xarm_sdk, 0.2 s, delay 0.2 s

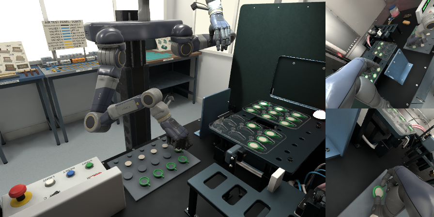R 453 -123 819, 0 0 -100, 93 36 1, 15, tips 17 26 107, 18 66 108, 7 44 65, -10 41 58, -22 42 52. L 310 211 1175, 0 0 -100, -89 47 0, 96, tips 15 12 123, 21 -106 124, 4 -106 125, -13 -107 122, -28 -104 102. Base. Camera 937 -563 1323, -72 54 -44, 60 80 0
right.set_servo_cartesian([453.0, -123.3, 819.4, 179.7, -0.1, 111.1])
right.set_gripper_position(129)
right.move_thumb(17.4, 25.7, 107.3)
right.move_index(17.6, 66.4, 107.8)
right.move_middle(6.6, 44.1, 64.6)
right.move_ring(-9.7, 41.1, 58.0)
right.move_little(-21.8, 41.6, 52.0)
left.set_servo_cartesian([310.4, 211.4, 1174.9, 179.9, 0.2, -117.7])
left.set_gripper_position(850)
left.move_thumb(15.0, 12.0, 123.1)
left.move_index(21.1, -105.7, 124.2)
left.move_middle(4.0, -106.2, 125.3)
left.move_ring(-12.5, -106.9, 121.5)
left.move_little(-28.1, -104.4, 102.2)
base.move(0.0, 0.0, 0.0)

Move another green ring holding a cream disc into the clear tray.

right.set_servo_cartesian([453.0, -123.2, 818.7, 179.7, -0.1, 111.1])
right.set_gripper_position(198)
right.move_thumb(16.4, 20.9, 106.7)
right.move_index(16.7, 72.6, 107.7)
right.move_middle(6.6, 43.4, 73.5)
right.move_ring(-9.6, 39.4, 63.0)
right.move_little(-20.9, 38.2, 57.1)
left.set_servo_cartesian([310.3, 211.4, 1174.9, 179.9, 0.2, -117.7])
base.move(-0.1, -0.3, 0.0)
